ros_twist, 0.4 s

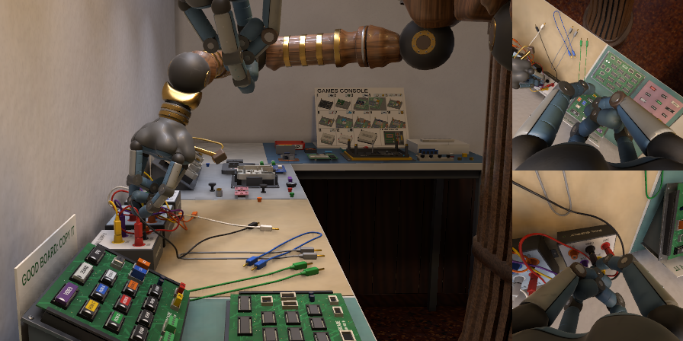R 730 75 106, 32 28 -91, 70 58 42, 0, tips 0 20 148, 9 0 174, 0 -24 107, -10 1 174. L 542 365 366, -23 -29 -93, -95 25 15, 0, tips 0 -20 151, 20 0 179, 0 24 107, -20 0 179. Base. Camera 581 1174 383, -6 -98 -18, -100 6 0

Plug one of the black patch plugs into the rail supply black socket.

right_twist: {linear: {x: -0.008, y: -0.005, z: -0.064}, angular: {x: 0.00, y: 0.00, z: 0.00}}
right_gripper: {position: 0.000}
right_thumb: {thumb_x: 0.000, thumb_y: 0.002, thumb_z: -0.005}
right_index: {index_x: 0.000, index_y: 0.000, index_z: 0.000}
right_middle: {middle_x: 0.000, middle_y: 0.000, middle_z: 0.000}
right_ring: {ring_x: 0.000, ring_y: 0.000, ring_z: 0.000}
left_twist: {linear: {x: -0.003, y: -0.001, z: 0.002}, angular: {x: 0.00, y: 0.00, z: 0.00}}
left_gripper: {position: 0.000}
left_thumb: {thumb_x: 0.000, thumb_y: 0.001, thumb_z: -0.005}
left_index: {index_x: 0.000, index_y: 0.000, index_z: 0.000}
left_middle: {middle_x: 0.000, middle_y: 0.000, middle_z: 0.000}
left_ring: {ring_x: 0.000, ring_y: 0.000, ring_z: 0.000}
cmd_vel: {linear: {x: 0.000, y: 0.000}, angular: {z: 0.000}}
